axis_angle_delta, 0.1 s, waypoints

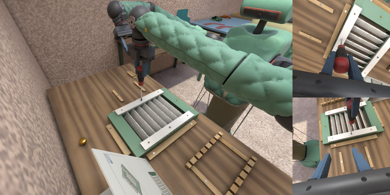R 677 -293 252, -6 66 -75, 100 9 0, 52. L 723 -127 217, 0 0 -100, -31 95 0, 29. Camera 990 320 532, -42 -62 -67, -84 54 3

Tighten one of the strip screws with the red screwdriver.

right position: -0.1 0.0 0.0; rotation: -0.12 -0.92 0.37 0.1
left position: 0.0 0.0 -0.2; rotation: 0.10 -0.02 -0.99 0.9; gripper: 0.0
